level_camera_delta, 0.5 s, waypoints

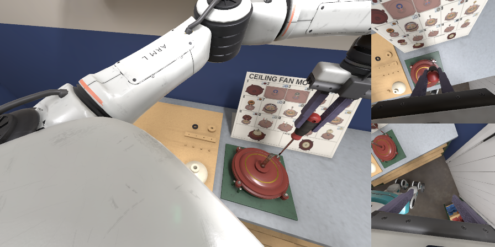R 401 97 -236, 0 100 0, 65 0 -76, 128. L 356 291 278, 0 100 0, 92 0 -39, 31. Base. Head 49 46. Camera 527, 0 72 70, 100 0 0

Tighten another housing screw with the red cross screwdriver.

R500500500 L500512500500512499469 B500500500 E499500
